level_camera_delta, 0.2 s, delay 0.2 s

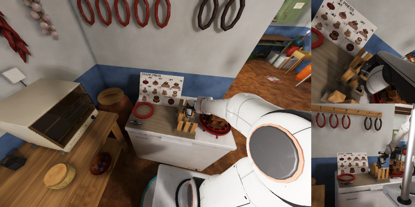R 249 638 489, -1 100 0, 20 0 98, 8, tips 21 50 176, 33 80 178, 9 80 177, -14 58 83, -30 58 75. Base. Head 12 46. Camera 1637, 0 72 69, 100 0 0

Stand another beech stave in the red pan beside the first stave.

R500495500500500500492t502518494i498489496m500491496r499502496l500501497 E500500
